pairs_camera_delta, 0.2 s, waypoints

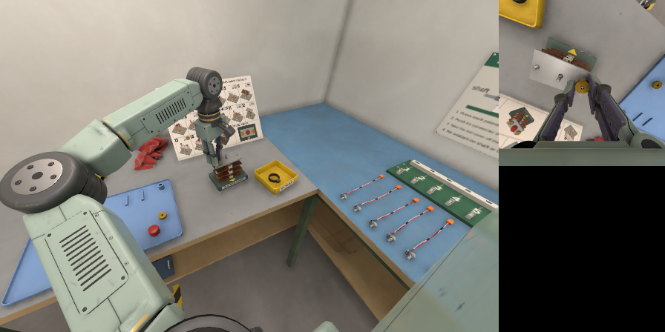R -115 -28 643, 0 76 66, -56 54 -62, 22. Base. Camera 1318, 0 -76 -65

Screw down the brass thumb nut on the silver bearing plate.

position x=+0 y=+0 z=+0 rotation rx=+0.0 ry=-2.5 rz=-2.2 grip=-14 | base forward=+0 left=+0 turn_left=+0.0
